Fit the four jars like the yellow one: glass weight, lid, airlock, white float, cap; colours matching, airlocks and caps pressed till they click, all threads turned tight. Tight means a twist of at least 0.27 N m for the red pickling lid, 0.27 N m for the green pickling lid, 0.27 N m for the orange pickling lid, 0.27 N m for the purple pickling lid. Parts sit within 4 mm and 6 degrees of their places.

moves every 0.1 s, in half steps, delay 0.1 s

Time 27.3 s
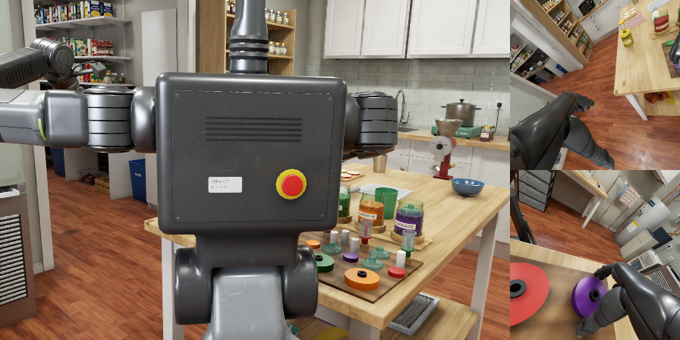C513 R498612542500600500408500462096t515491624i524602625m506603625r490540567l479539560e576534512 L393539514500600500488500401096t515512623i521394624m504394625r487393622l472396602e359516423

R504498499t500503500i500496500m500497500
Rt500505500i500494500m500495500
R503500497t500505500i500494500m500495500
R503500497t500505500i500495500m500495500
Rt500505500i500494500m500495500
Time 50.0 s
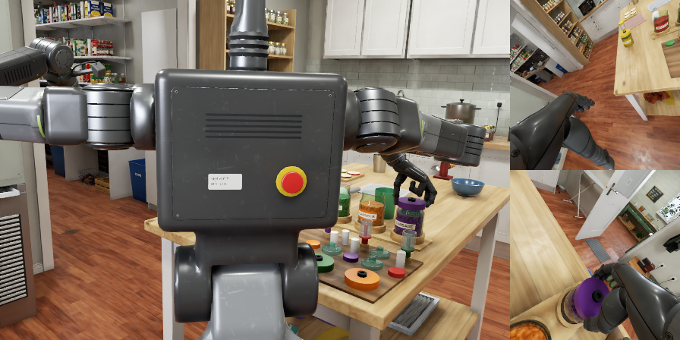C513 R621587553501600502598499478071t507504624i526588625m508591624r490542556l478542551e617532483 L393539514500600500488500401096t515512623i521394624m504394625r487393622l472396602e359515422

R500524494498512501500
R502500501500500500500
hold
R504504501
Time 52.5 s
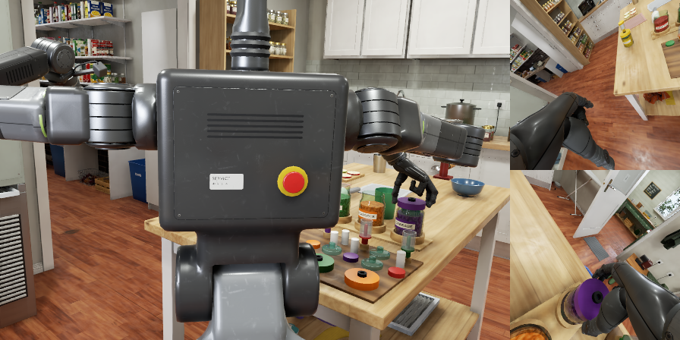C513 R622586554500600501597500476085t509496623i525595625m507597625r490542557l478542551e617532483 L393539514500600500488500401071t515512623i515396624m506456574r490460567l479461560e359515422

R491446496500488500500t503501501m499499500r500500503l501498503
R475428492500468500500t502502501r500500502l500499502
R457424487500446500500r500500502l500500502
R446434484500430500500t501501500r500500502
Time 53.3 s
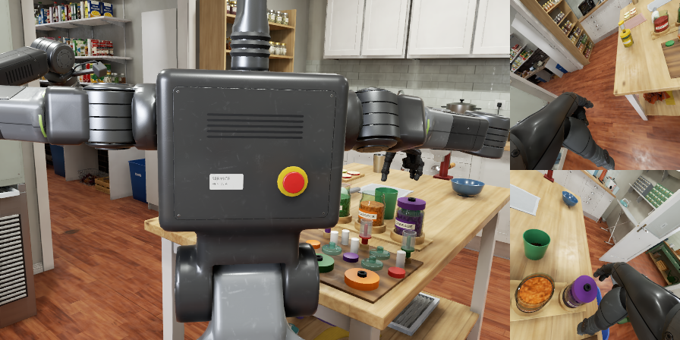C513 R607564549500600501590500543090t515494624i524600625m506600625r490541565l478540558e626523470 L393539514500600500488500401071t515512623i515396624m506456574r490460567l479461560e359515422

R441458483501426502500
R444458484500426500500l501500501
R444456484500426500500
R442456485500426500500
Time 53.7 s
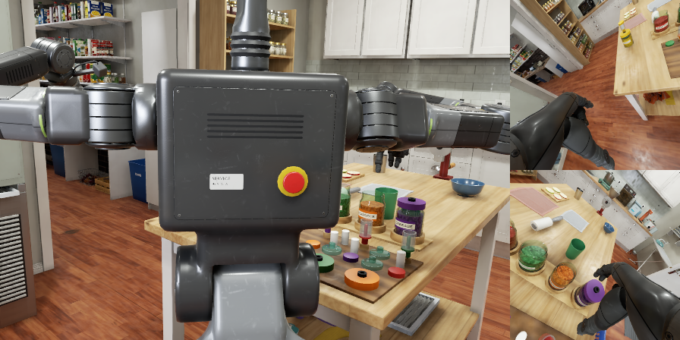C513 R596557547500600501561500579090t515494624i524600625m506600625r490541566l478539559e629520464 L393539514500600500488500401071t515512623i515396624m506456574r490460567l479461560e359515422

R442456485500426500500
R444456484498426501500
R444456486498426501500
R449460487501430502500
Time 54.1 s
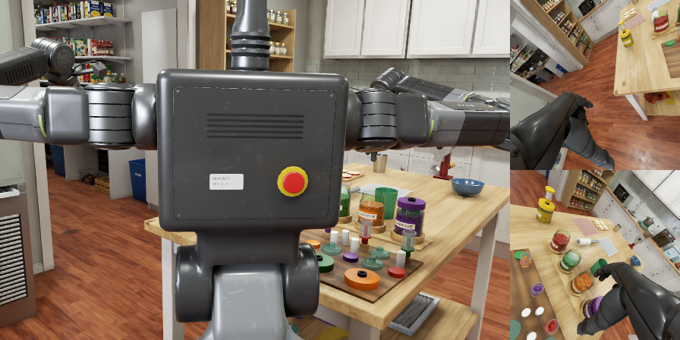C513 R583547543500600500506500600090t515494624i524600625m506600625r490541566l479539560e630517459 L393539514500600500488500401071t515512623i515396624m506456574r490460567l479461560e359515422

R453464488501438502500
R464472489500452500500
R473480493500466500500e497496511
R487488497500482500500e500496506
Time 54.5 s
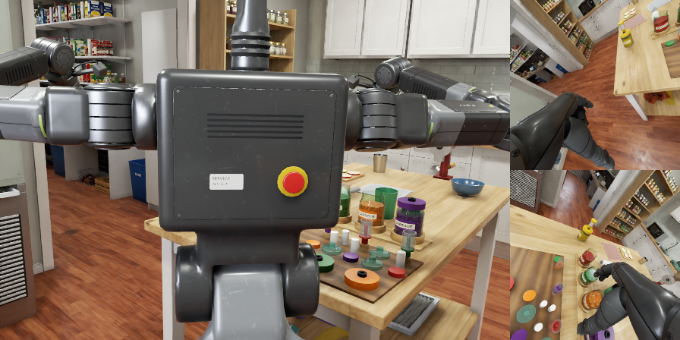C513 R574541541500600500469500595090t515494624i524600625m506600625r490541566l479539560e630517460 L393539514500600500488500401071t515512623i515396624m506456574r490460567l479461560e359515422

Re501496504
hold
hold
hold
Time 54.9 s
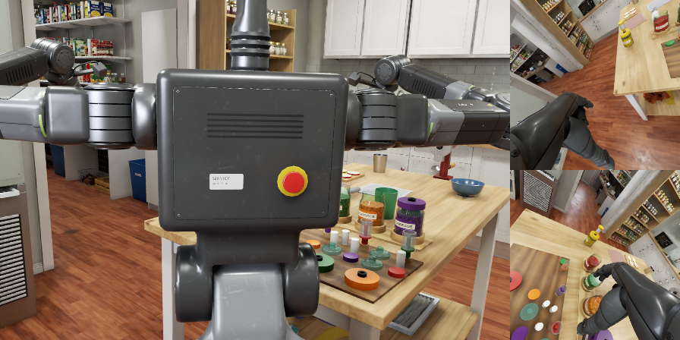C513 R573539540500600500462500592090t515494624i524600625m506600625r490541566l479539560e630516461 L393539514500600500488500401071t515512623i515396624m506456574r490460567l479461560e359515422

R500500500 B500501498
B500502493
B499504487
R498498501500498500500 B499507481
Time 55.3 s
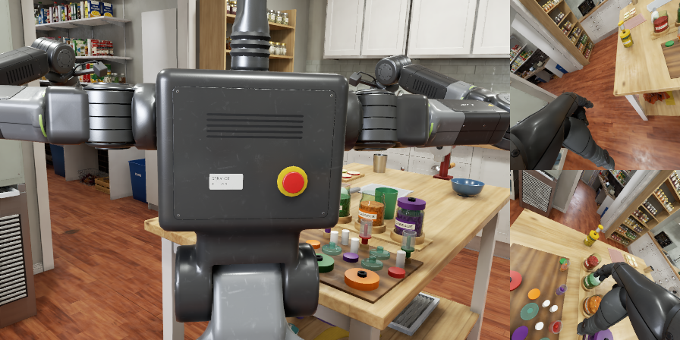C513 R573540540500600500462500593090t515494624i524600625m506600625r490541566l479539560e630516460 L394539515500600500487500401071t515512623i515396624m506456574r490460567l479461560e359515423

R498498499 B499510475
R498498499500500500500 B499511469
R496498499 B498513464
B498515458
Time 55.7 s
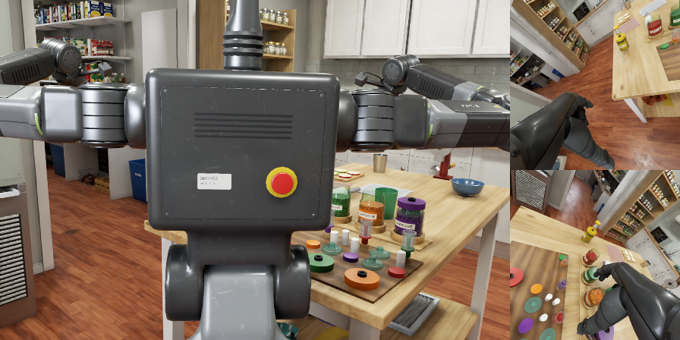C513 R578540532500600500470500595090t515494624i524600625m506600625r490541566l479539560e628516446 L397539522500600500479500402071t515512623i515396624m506456574r490460567l479461560e355515435

B498517453
B498518448
B498520443
B498522439
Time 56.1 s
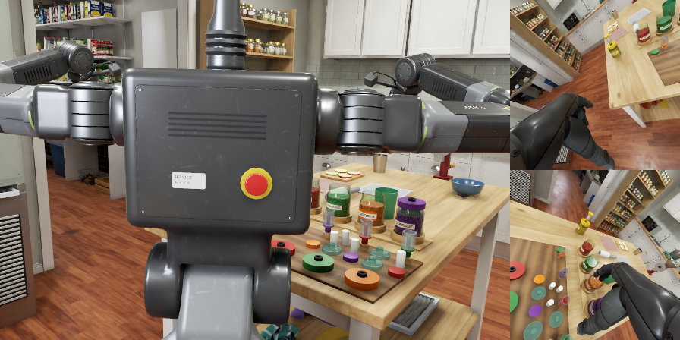C513 R585540518500600500483500599090t515494624i524600625m506600625r490541566l479539560e622516425 L405539533500600500466500406071t515512623i515396624m506456574r490460567l479461560e350515454

B498524435
B498526430
B498527426
B497528422
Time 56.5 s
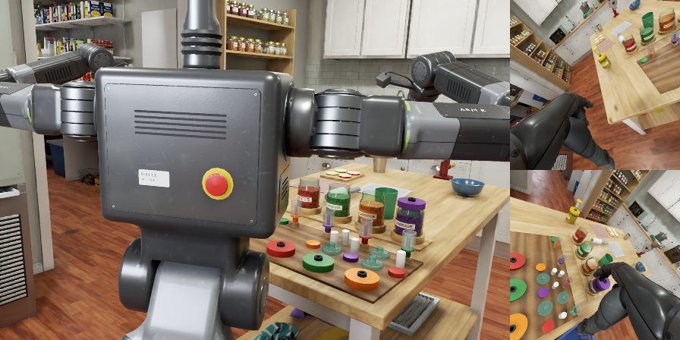C513 R591540501500600500500500600090t515494624i524600625m506600625r490541566l479539560e613516406 L415539545500600501451500413071t515512623i515396624m506456574r490460567l479461560e349515473

B497529419
B498530416
B498530416
B498530414
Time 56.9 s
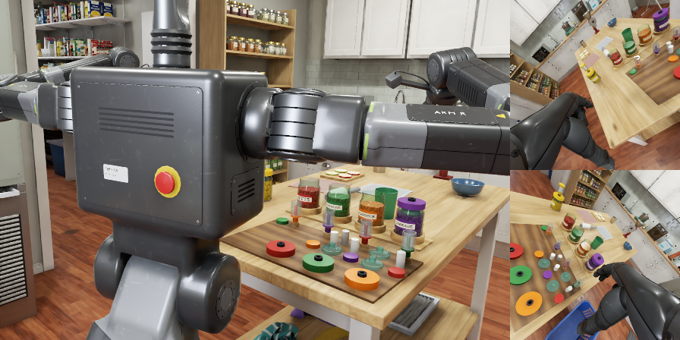C513 R594540475500600500523500597090t515494624i524600625m506600625r490541566l479539560e594516377 L433539558500600501432500427071t515512623i515396624m506456574r490460567l479461560e352515504

B498531412
B498532410
B497533409
B497533410
